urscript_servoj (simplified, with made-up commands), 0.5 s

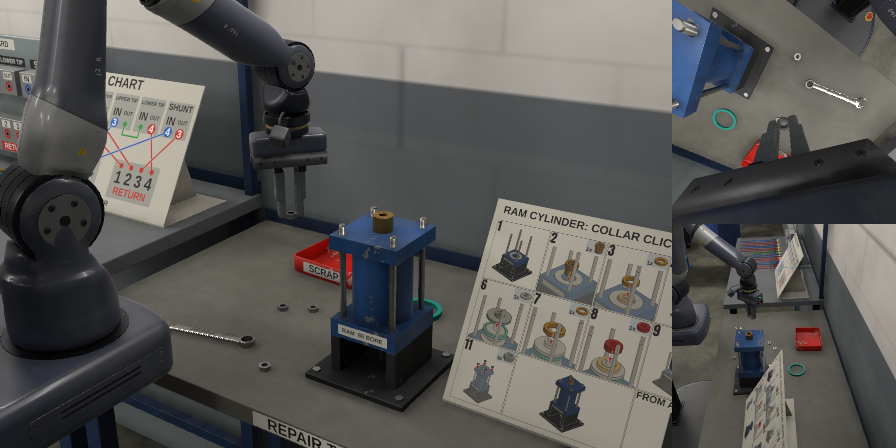R joints 18 22 103 0 56 -65, 410 -113 229, 0 -1 -100, -74 67 0, 16. Torso joints 561. Base. Camera -528 -850 665, 77 53 -36, 57 -82 -2
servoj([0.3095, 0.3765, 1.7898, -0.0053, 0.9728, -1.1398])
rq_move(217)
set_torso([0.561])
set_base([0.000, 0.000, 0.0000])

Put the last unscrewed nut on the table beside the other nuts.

servoj([0.1135, 0.5692, 1.8642, 0.0054, 0.7046, -0.5836])
rq_move(227)
set_base([0.000, 0.000, 0.0001])
